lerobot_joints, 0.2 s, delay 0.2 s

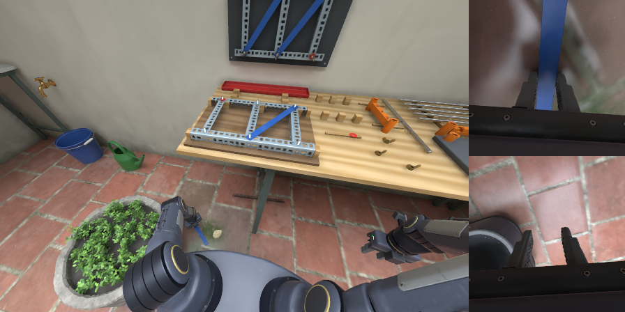R joints 22 15 -27 119 -12 33 -26, 276 -447 542, 0 0 -100, -21 -98 0, 38. L joints 41 115 -12 33 -16 20 30, 393 375 12, 0 0 -100, 77 -64 0, 25. Torso joints 181. Base. Camera 50 15 1195, 67 14 -73, 20 -98 0
{"right_j1.pos": 22.3, "right_j2.pos": 14.8, "right_j3.pos": -26.6, "right_j4.pos": 119.5, "right_j5.pos": -12.2, "right_j6.pos": 32.8, "right_j7.pos": -25.8, "right_grip.pos": 35, "left_j1.pos": 40.7, "left_j2.pos": 115.3, "left_j3.pos": -12.1, "left_j4.pos": 33.1, "left_j5.pos": -15.9, "left_j6.pos": 20.4, "left_j7.pos": 30.3, "left_grip.pos": 22, "t1.pos": 181.1, "forward.pos": 0.0, "left.pos": 0.0, "turn_left.pos": 0.0}

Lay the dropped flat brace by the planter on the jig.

{"right_j1.pos": 22.3, "right_j2.pos": 14.7, "right_j3.pos": -26.6, "right_j4.pos": 119.5, "right_j5.pos": -12.3, "right_j6.pos": 32.9, "right_j7.pos": -25.8, "right_grip.pos": 35, "left_j1.pos": 39.7, "left_j2.pos": 112.4, "left_j3.pos": -12.6, "left_j4.pos": 38.2, "left_j5.pos": -15.8, "left_j6.pos": 18.4, "left_j7.pos": 31.2, "left_grip.pos": 0, "t1.pos": 180.8, "forward.pos": 0.0, "left.pos": 0.0, "turn_left.pos": 0.0}
